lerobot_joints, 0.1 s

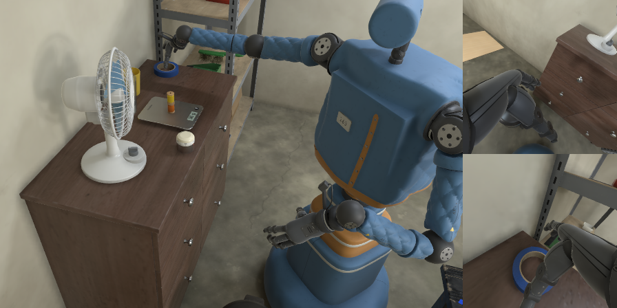R joints 40 67 -7 40 22 -64 88, 396 -906 880, 32 -19 -93, -44 -90 3, 96, tips 16 -37 107, 32 130 106, 6 131 107, -20 130 104. L joints 15 23 -20 122 42 -76 62, 449 83 832, -17 -74 -65, -94 -7 32, 96, tips 17 13 122, 29 -106 123, 6 -107 125, -18 -107 121. Torso joints 309. Camera 1028 628 1722, -43 -64 -64, -86 51 7
{"right_j1.pos": 40.2, "right_j2.pos": 67.1, "right_j3.pos": -6.8, "right_j4.pos": 39.5, "right_j5.pos": 21.5, "right_j6.pos": -63.8, "right_j7.pos": 88.1, "right_grip.pos": 100, "right_thumb_x.pos": 16.4, "right_thumb_y.pos": -36.6, "right_thumb_z.pos": 106.6, "right_index_x.pos": 31.8, "right_index_y.pos": 129.6, "right_index_z.pos": 106.4, "right_middle_x.pos": 5.6, "right_middle_y.pos": 130.7, "right_middle_z.pos": 107.5, "right_ring_x.pos": -20.4, "right_ring_y.pos": 130.1, "right_ring_z.pos": 104.5, "left_j1.pos": 15.5, "left_j2.pos": 22.9, "left_j3.pos": -19.8, "left_j4.pos": 122.0, "left_j5.pos": 41.7, "left_j6.pos": -76.3, "left_j7.pos": 62.0, "left_grip.pos": 100, "left_thumb_x.pos": 16.8, "left_thumb_y.pos": 12.6, "left_thumb_z.pos": 122.0, "left_index_x.pos": 29.1, "left_index_y.pos": -105.9, "left_index_z.pos": 123.5, "left_middle_x.pos": 5.6, "left_middle_y.pos": -106.9, "left_middle_z.pos": 124.6, "left_ring_x.pos": -18.0, "left_ring_y.pos": -107.0, "left_ring_z.pos": 121.0, "t1.pos": 309.2}

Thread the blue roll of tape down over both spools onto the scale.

{"right_j1.pos": 41.8, "right_j2.pos": 65.6, "right_j3.pos": -7.7, "right_j4.pos": 36.6, "right_j5.pos": 20.2, "right_j6.pos": -61.5, "right_j7.pos": 88.0, "right_grip.pos": 99, "right_thumb_x.pos": 16.6, "right_thumb_y.pos": -36.8, "right_thumb_z.pos": 106.4, "right_index_x.pos": 31.3, "right_index_y.pos": 129.3, "right_index_z.pos": 106.8, "right_middle_x.pos": 5.6, "right_middle_y.pos": 130.3, "right_middle_z.pos": 108.0, "right_ring_x.pos": -20.4, "right_ring_y.pos": 131.0, "right_ring_z.pos": 103.9, "left_j1.pos": 15.5, "left_j2.pos": 22.9, "left_j3.pos": -19.8, "left_j4.pos": 122.0, "left_j5.pos": 41.8, "left_j6.pos": -76.3, "left_j7.pos": 62.0, "left_grip.pos": 100, "left_thumb_x.pos": 16.8, "left_thumb_y.pos": 12.6, "left_thumb_z.pos": 122.0, "left_index_x.pos": 29.1, "left_index_y.pos": -105.9, "left_index_z.pos": 123.5, "left_middle_x.pos": 5.6, "left_middle_y.pos": -106.9, "left_middle_z.pos": 124.6, "left_ring_x.pos": -18.0, "left_ring_y.pos": -107.0, "left_ring_z.pos": 121.0, "t1.pos": 309.2}
